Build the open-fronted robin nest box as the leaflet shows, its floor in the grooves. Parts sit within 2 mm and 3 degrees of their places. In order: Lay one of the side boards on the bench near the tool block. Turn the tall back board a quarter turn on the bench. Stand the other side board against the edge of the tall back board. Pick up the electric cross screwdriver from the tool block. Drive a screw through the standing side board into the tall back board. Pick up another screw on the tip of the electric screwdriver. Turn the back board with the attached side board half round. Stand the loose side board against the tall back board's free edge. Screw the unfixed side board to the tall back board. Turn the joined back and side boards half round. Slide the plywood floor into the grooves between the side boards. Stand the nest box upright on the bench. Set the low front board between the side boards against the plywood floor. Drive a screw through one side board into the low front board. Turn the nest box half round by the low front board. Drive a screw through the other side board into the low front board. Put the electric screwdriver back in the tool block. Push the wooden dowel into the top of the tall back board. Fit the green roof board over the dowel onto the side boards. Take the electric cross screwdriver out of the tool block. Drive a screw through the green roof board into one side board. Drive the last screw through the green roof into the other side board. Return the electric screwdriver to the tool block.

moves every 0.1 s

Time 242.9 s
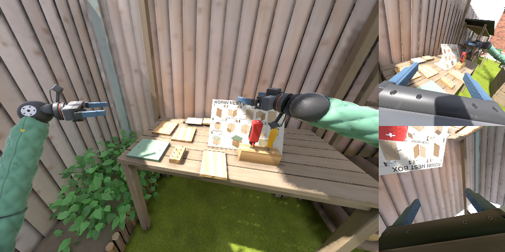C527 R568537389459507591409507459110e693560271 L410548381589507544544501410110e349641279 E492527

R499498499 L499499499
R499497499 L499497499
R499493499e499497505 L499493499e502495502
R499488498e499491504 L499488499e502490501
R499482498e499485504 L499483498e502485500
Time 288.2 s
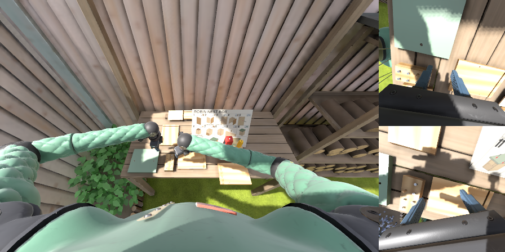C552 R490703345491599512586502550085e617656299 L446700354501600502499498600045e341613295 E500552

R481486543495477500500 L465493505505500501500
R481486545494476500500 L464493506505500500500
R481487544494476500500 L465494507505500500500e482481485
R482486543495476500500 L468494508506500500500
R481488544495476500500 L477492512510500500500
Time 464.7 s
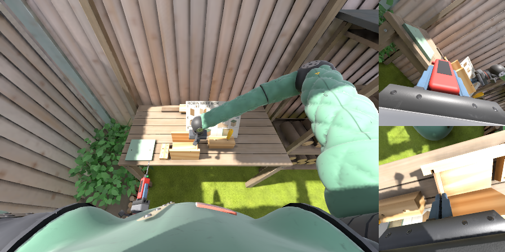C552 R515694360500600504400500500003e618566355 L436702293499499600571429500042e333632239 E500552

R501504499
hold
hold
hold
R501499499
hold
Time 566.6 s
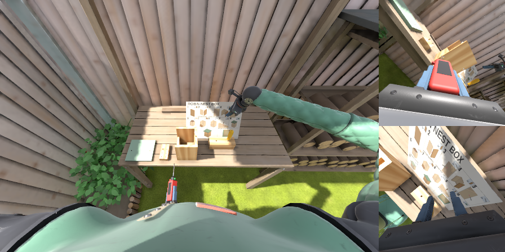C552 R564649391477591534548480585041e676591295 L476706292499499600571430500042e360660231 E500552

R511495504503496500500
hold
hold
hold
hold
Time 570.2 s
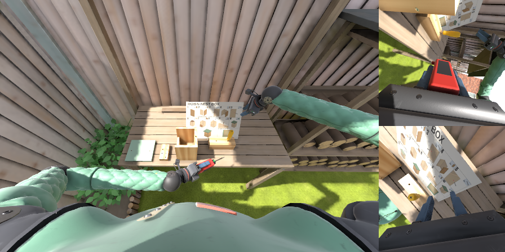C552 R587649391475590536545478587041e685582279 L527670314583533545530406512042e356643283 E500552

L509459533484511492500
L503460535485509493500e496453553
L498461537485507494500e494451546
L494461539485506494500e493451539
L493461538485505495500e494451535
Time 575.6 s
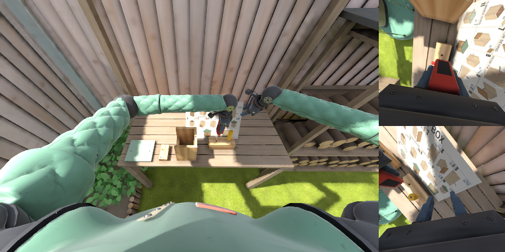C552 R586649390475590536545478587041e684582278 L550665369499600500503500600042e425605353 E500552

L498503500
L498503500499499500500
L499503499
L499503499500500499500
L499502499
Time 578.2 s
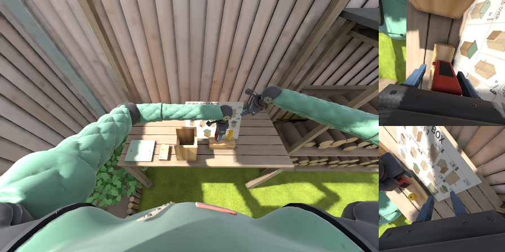C552 R586648390475590536545478587041e684582278 L550684369500600500502500600075e425613350 E500552

hold
hold
L498487499
L498474499
L498461500
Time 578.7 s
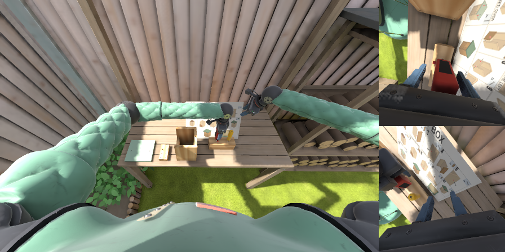C552 R586648390475590536545478587041e684582278 L549679369500600500502500600075e425611351 E500552

L496456499500500500460
L487454497499500499460e490481507
L475461492498500498460e477484503
L461468490497499497470e462490497
L452479487496499497500e453497491
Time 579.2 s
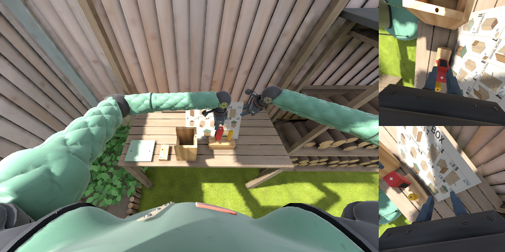C552 R586649390475590536545478587041e684582278 L540659367502600498502502600020e412603352 E500552

L446488487496499497500e449499487
L444495489497500499500
L443502491
L443506493499500501500
L442508494500499502500
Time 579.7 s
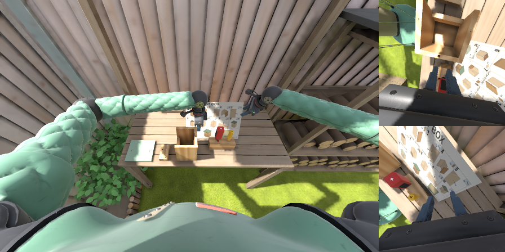C552 R587649390475590536545478587041e685582278 L512657362505600493501506600020e385602343 E500552

L443508494500499502500
L443508493500500502500e457493477
L442509493500500502500e457491475
L443511493500499502500e459492473
L446516494501499502500
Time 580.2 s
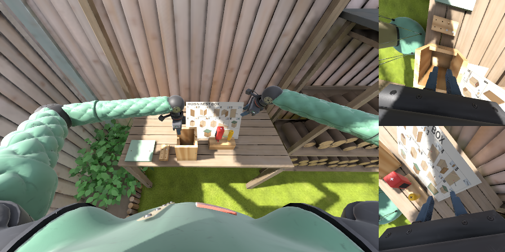C552 R587649390475590536545478587041e685582278 L485662359502600494500506600020e360598329 E500552

L449523495
L454529495502500501500
L458536496502500501500
L462542496503500501500
L467544497503500500500
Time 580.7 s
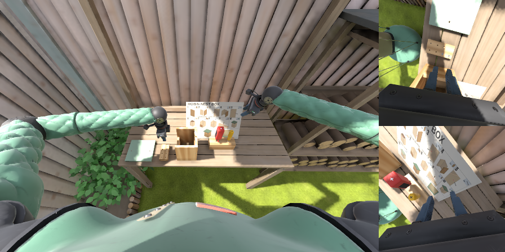C552 R587649390475590536545478587041e686582278 L460680357500600497499503600020e345599313 E500552

L470545497503500500500e489508482
L480536498
L492523499
L498513499
L500507499
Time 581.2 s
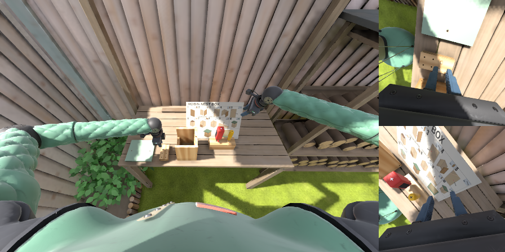C552 R587649391475590536545478587041e686582278 L451696357500600500499500600020e342603307 E500552

L500505499
L499505499
L499504499
L499502499
hold
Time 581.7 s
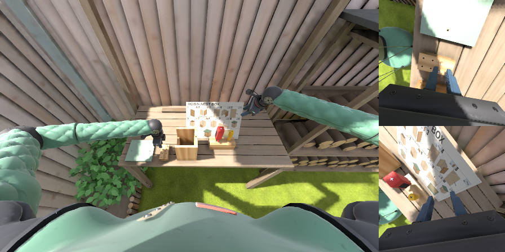C552 R587649390475590536545478587041e686582278 L451699357499600500499500600020e342604307 E500552

hold
L500499499
hold
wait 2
L499504499
L499509499
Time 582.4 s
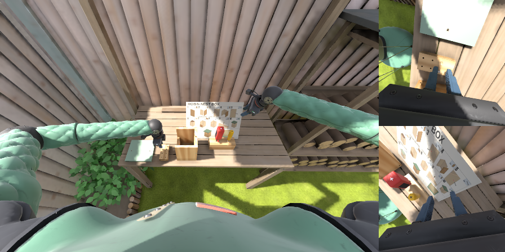C552 R587649390475590536545478587041e686582278 L451699357500600500499500600020e342605307 E500552

L500514499500500499500
L500517499
L499518499
L499517498
L499514499501500500500
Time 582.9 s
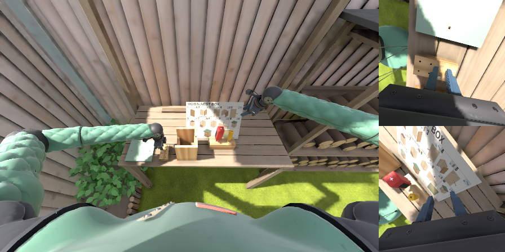C552 R587649390475590536545478587041e686582278 L451709357500600500499500600020e344609306 E500552

L500510499
L500507499
L499505499
L499503499
hold
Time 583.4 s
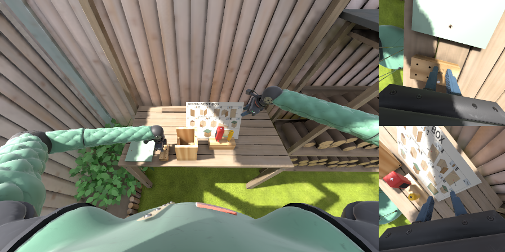C552 R587649390475590536545478587041e686582278 L451713357500600500499500600020e345611306 E500552

hold
L499499499500500500480
hold
hold
hold
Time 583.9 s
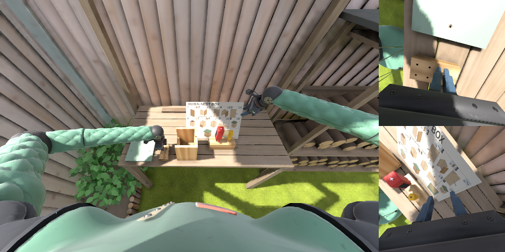C552 R587649390475590536545478587041e686582278 L451713357500600500499500600006e345611306 E500552

L499496499
L499490499
L499485499e499493505
L499484499
L499480499
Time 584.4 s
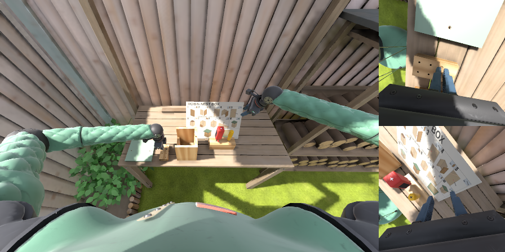C552 R587649390475590536545478587041e686582278 L451708357500600500499500600006e344608306 E500552

L499475499
L499478499
L499487499
hold
hold
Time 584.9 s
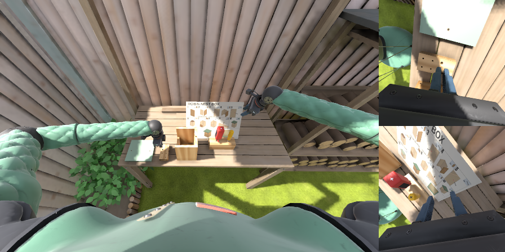C552 R587648391475590536545478587041e686582278 L451700357500600500499500600006e342605306 E500552

hold
hold
hold
B497506500
B491517500
B485530500
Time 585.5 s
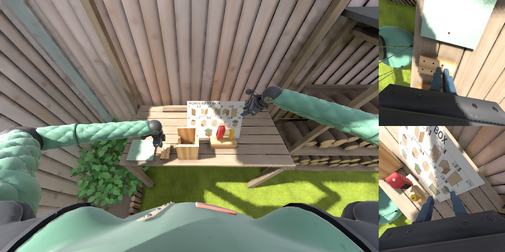C552 R586649390475590535545479587041e685582278 L450700356499600500499500600006e341605305 E500552

B480540500
B476548500
B472555501
B471557501
B472557500
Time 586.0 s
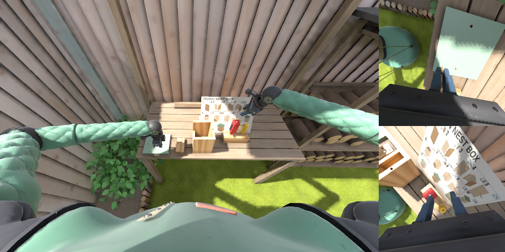C552 R587648390475590536545478587041e686582279 L451700356500600500499500600006e342605306 E500552

L503499501500500500500 B473553500
B477546501
B482537501
B487526501
B493513500
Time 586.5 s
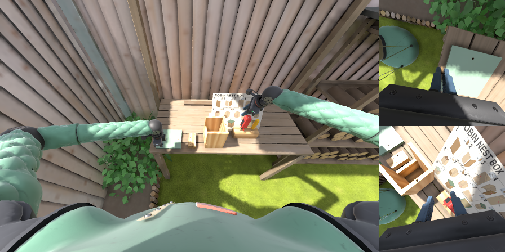C552 R588648391476590536545478586041e689582280 L453701357501600500499500600006e346605308 E500552

hold
hold
hold
hold
hold
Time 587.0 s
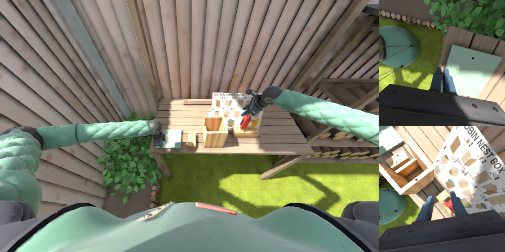C552 R587649390475590536545478587041e685582278 L451700356500600500499500600006e341605306 E500552

L509493501
L524488505
L540483509
L546481510
L550478511
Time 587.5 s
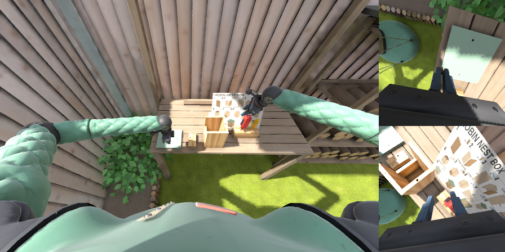C552 R587649391475590536545478587041e686582278 L469693361500600500499500600006e352608315 E500552

L550478511e539505534
L548478510e540502533
L547478509
L548477510
L548479510
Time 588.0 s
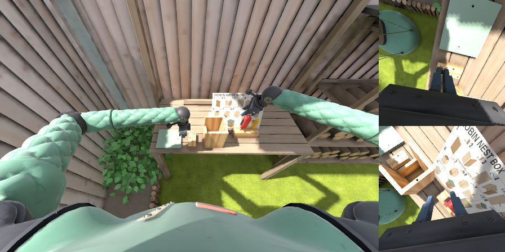C552 R587649390475590536545478587041e685582278 L494682367500600500499500600006e371610331 E500552

L549478511
L549478511
L549477511e548496526
L547478510
L547478510
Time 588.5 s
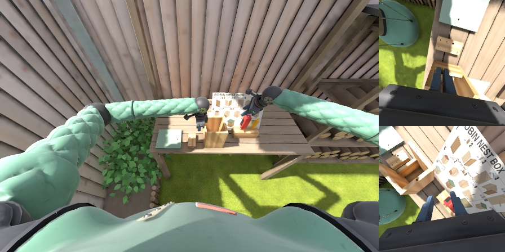C552 R587648390475590536545478587041e685582278 L520671373500600500499500600006e394608344 E500552

L548478510
L548478510
L548477510
L549477510e553490515
L547478510e552488513
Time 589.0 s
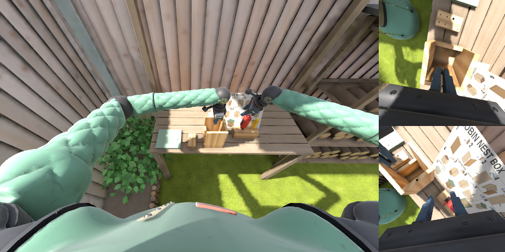C552 R586648390475590536545478587041e685582278 L545661379500600500499500600006e418605352 E500552

L548478511
L544483509
L528495505
L510507502
L499511500
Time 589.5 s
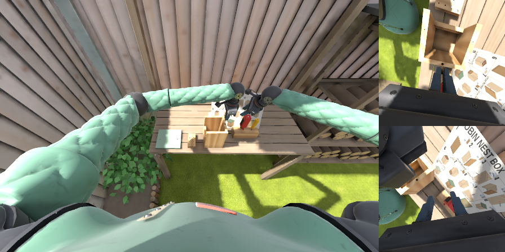C552 R586649390475590536545478587041e684582278 L560657383500600500499500600006e436602355 E500552

L497507499
L498504499
L500504498
L500504498
L500502499
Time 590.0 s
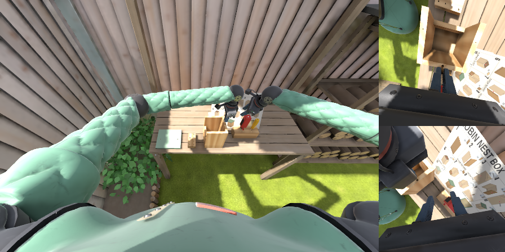C552 R586649390475590536545478587041e684582278 L561661383500600500499500600006e436604355 E500552

L499500499
hold
hold
hold
hold
hold
